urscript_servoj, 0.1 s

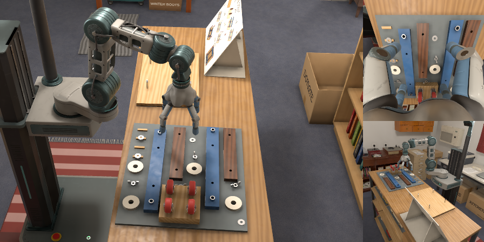R joints 31 -12 -2 111 0 71 28, 495 -185 176, 0 0 -100, 68 -73 0, 144, tips 0 -81 158, 82 0 158, 0 82 158, -82 0 158. Torso joints 588. Base. Camera 496 -1463 1308, 0 75 -67, 100 2 2
servoj([0.5358, -0.2056, -0.0292, 1.9349, -0.0025, 1.2403, 0.4932])
rq_move(27)
set_thumb([0.000, -0.081, 0.158])
set_index([0.082, 0.000, 0.158])
set_middle([0.000, 0.082, 0.158])
set_ring([-0.082, 0.000, 0.158])
set_torso([0.588])
set_base([0.000, 0.000, 0.0000])

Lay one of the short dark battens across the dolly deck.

servoj([0.5402, -0.2035, 0.0335, 2.0631, -0.0016, 1.0475, 0.4861])
rq_move(59)
set_thumb([0.000, -0.069, 0.158])
set_index([0.071, 0.000, 0.158])
set_middle([0.000, 0.071, 0.158])
set_ring([-0.071, 0.000, 0.158])
